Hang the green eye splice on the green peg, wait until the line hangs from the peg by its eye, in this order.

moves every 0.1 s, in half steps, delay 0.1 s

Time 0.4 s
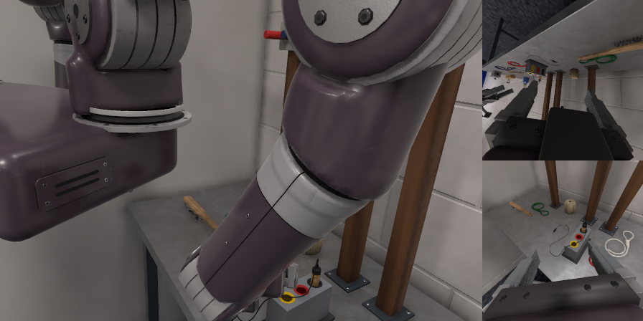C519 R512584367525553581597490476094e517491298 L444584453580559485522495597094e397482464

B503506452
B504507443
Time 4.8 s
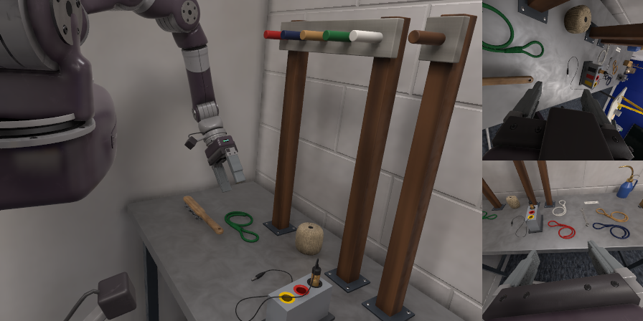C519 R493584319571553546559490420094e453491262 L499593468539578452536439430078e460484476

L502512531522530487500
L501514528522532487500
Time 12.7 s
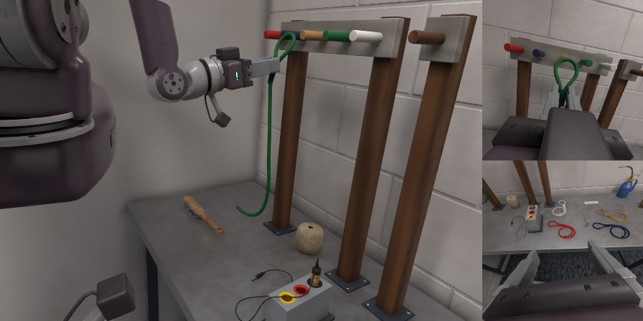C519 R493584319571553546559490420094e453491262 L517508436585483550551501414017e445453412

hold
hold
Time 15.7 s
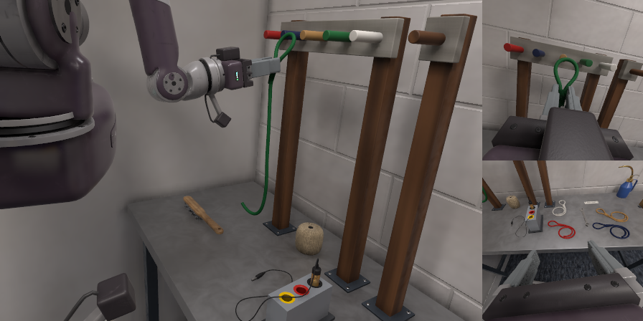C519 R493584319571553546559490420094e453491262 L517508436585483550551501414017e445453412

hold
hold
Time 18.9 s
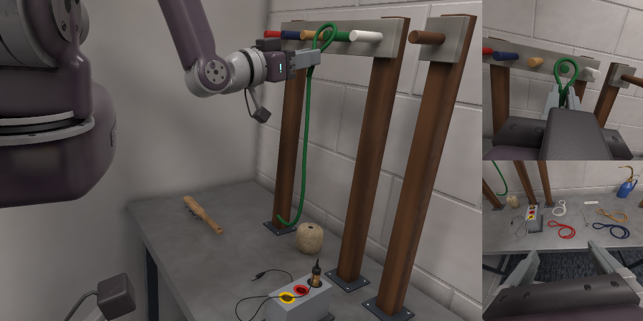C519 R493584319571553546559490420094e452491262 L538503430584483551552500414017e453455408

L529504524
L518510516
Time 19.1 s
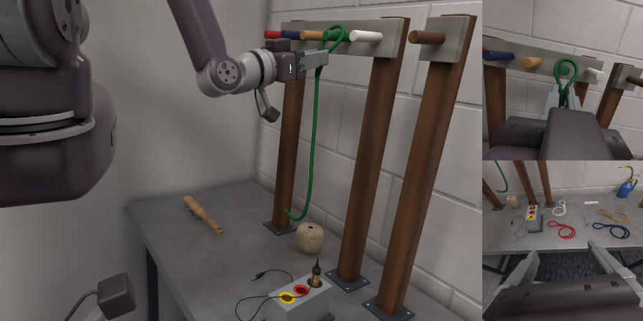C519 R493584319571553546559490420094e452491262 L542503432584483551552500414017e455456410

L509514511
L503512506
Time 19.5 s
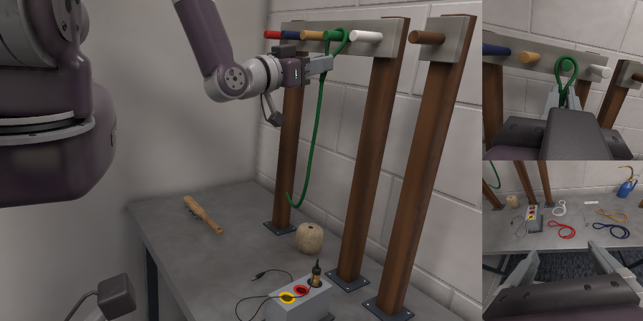C519 R493584319571553546559490420094e453491262 L543506433585483551552500414017e457458410

hold
hold
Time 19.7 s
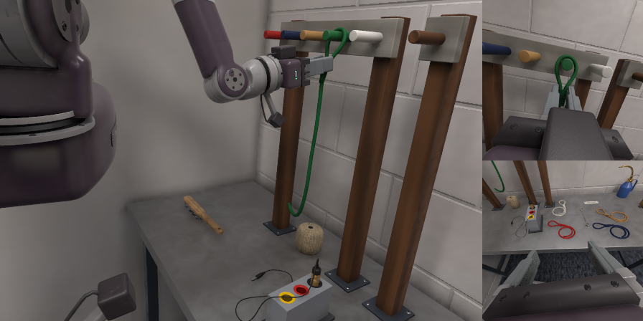C519 R493584319571553546559490420094e453491262 L543506433585483551551500414017e457458410

hold
hold
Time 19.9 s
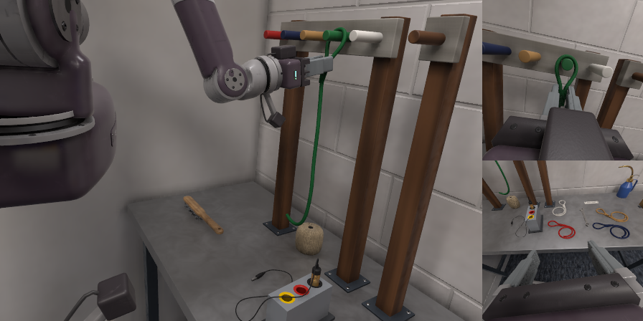C519 R493584319571553546559490420094e453491262 L543506433585483551551500414017e457458410

L498500504
hold
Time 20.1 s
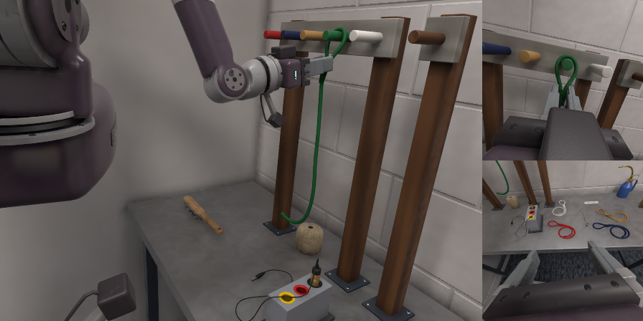C519 R493584319571553546559490420094e453491262 L543506433585483551552500414017e457458410

hold
L498498502
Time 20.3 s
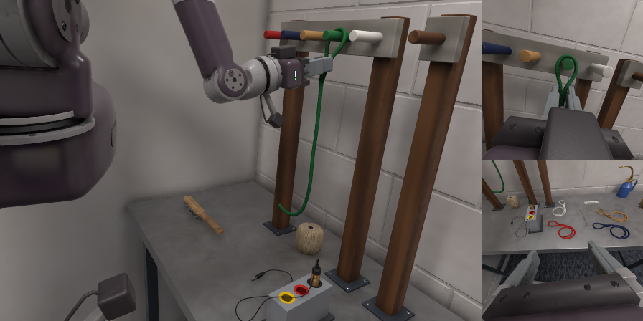C519 R493584319571553546559490420094e453491262 L543506433585483551552500414017e457458410

hold
hold
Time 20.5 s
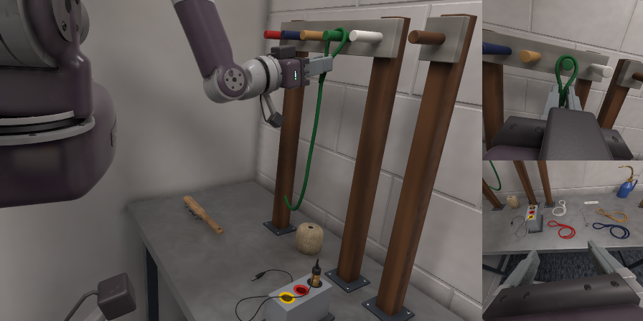C519 R493584319571553546559490420094e453491262 L543506433585483551552500414017e457458410

hold
hold
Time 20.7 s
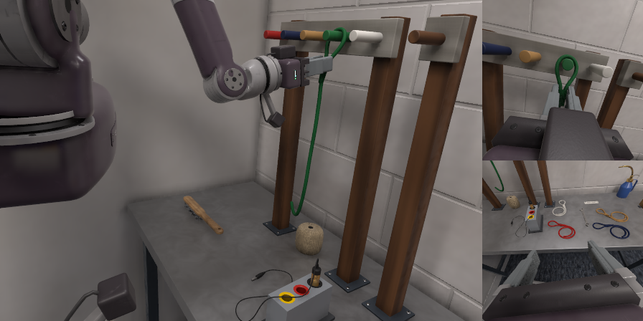C519 R493584319571553546559490420094e453491262 L543506433585483551552500414017e457458410

hold
hold
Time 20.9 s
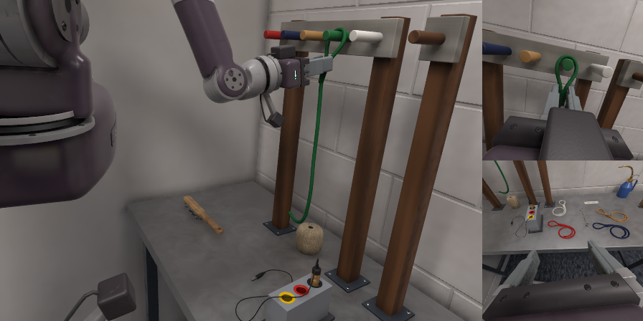C519 R493584319571553546559490420094e453491262 L543506433585483551552500414017e457458410

hold
hold
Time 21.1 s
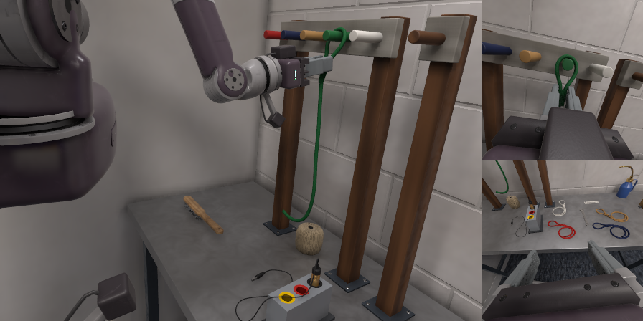C519 R493584319571553546559490420094e453491262 L543506433585483551552500414017e457458410

hold
hold
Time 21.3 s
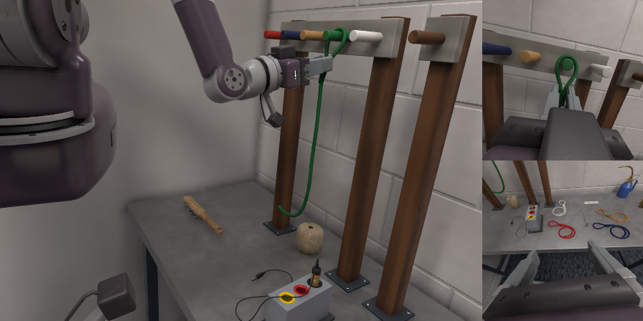C519 R493584319571553546559490420094e453491262 L543506433585483551552500414017e457458410

hold
hold
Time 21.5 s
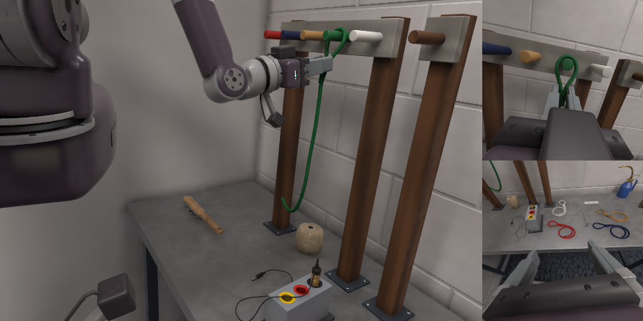C519 R493584319571553546559490420094e453491262 L543506433585483551552500414017e457458410

hold
hold
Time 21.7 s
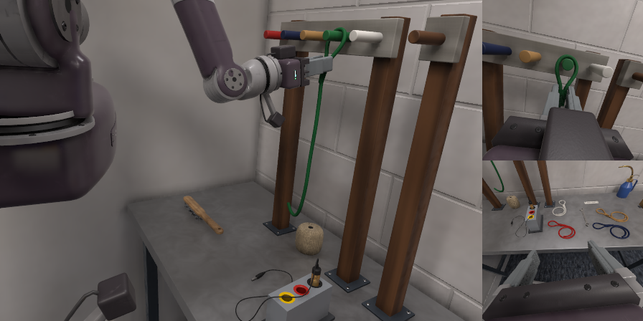C519 R493584319571553546559490420094e453491262 L543506433585483551552500414017e457458410

hold
hold
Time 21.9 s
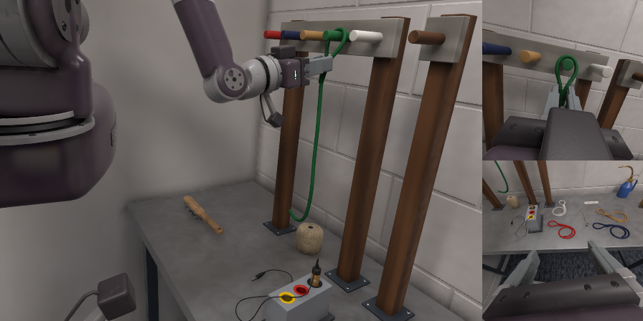C519 R493584319571553546559490420094e453491262 L543506433585483551552500414017e457458410

hold
hold
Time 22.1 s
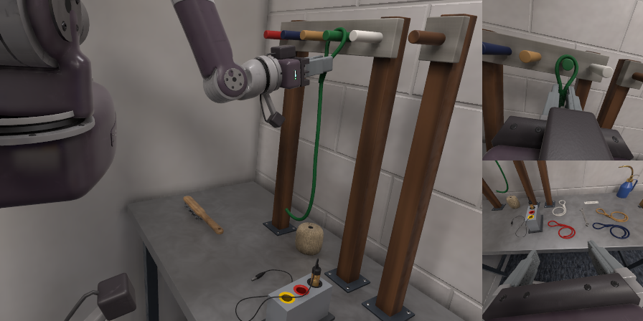C519 R493584319571553546559490420094e453491262 L543506433585483551552500414017e457458410

hold
hold
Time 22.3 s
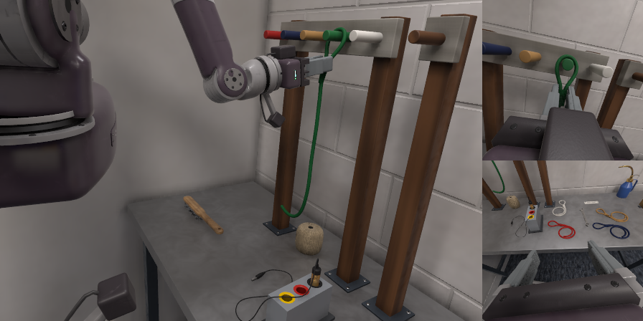C519 R493584319571553546559490420094e453491262 L543506433585483551552500414017e457458410

hold
hold
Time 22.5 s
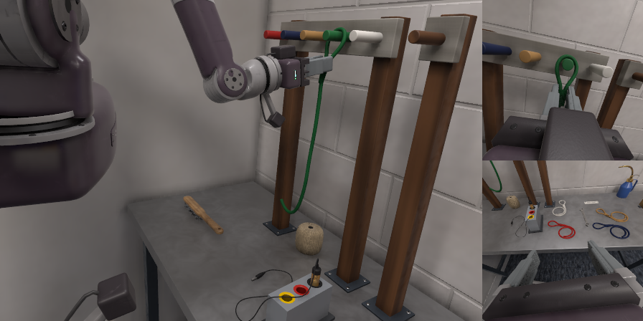C519 R493584319571553546559490420094e453491262 L543506433585483551552500414017e457458410

hold
hold
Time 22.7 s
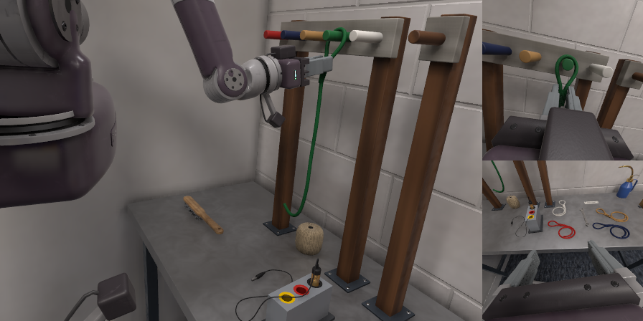C519 R493584319571553546559490420094e453491262 L543506433585483551552500414017e457458410

hold
hold
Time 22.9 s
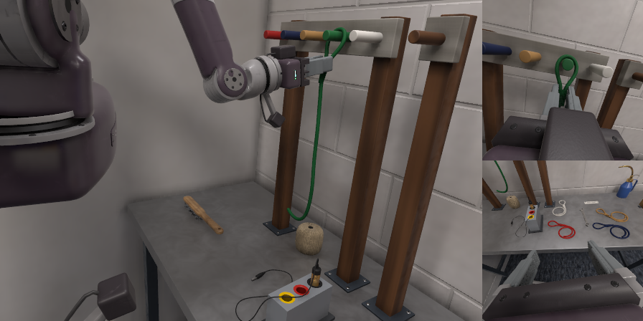C519 R493584319571553546559490420094e453491262 L543506433585483551552500414017e457458410

hold
hold
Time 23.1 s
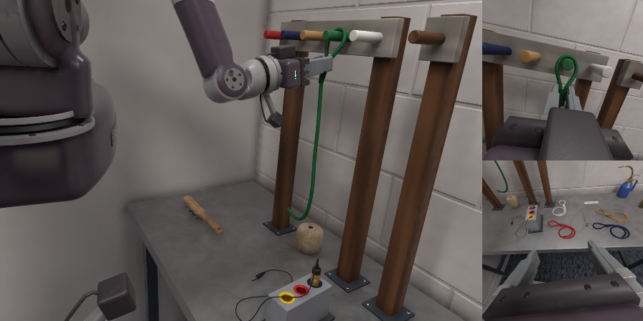C519 R493584319571553546559490420094e453491262 L543506433585483551552500414017e457458410

hold
hold
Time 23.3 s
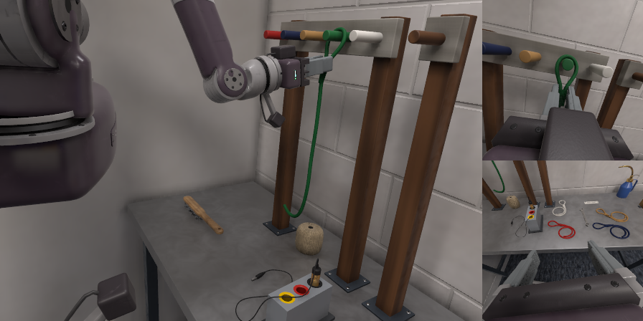C519 R493584319571553546559490420094e453491262 L543506433585483551552500414017e457458410

hold
hold
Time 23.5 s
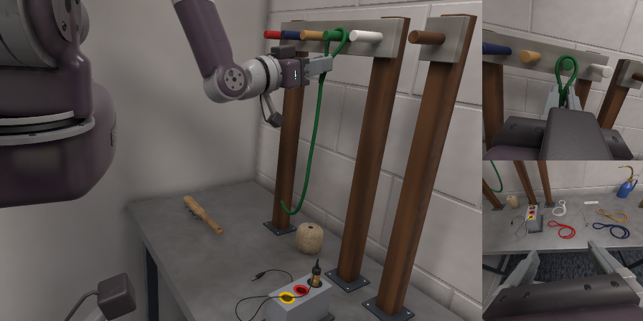C519 R493584319571553546559490420094e453491262 L543506433585483551552500414017e457458410

hold
hold
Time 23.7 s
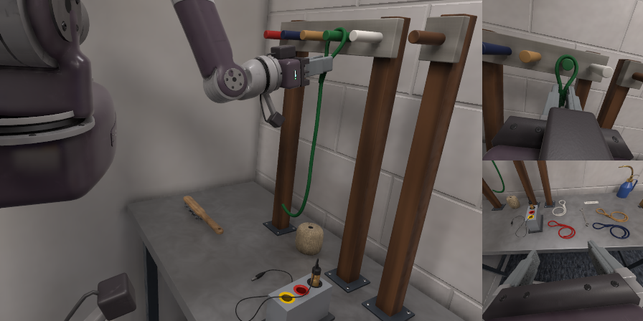C519 R493584319571553546559490420094e453491262 L543506433585483551552500414017e457458410

hold
hold
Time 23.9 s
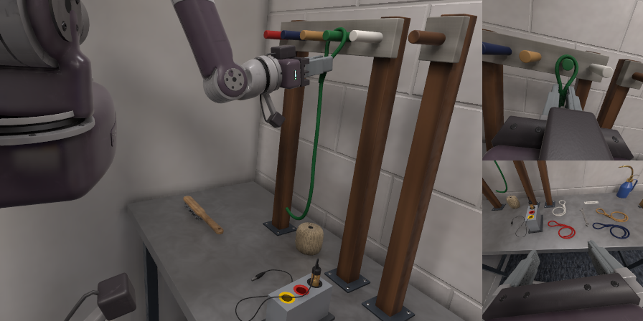C519 R493584319571553546559490420094e453491262 L543506433585483551552500414017e457458410

hold
hold
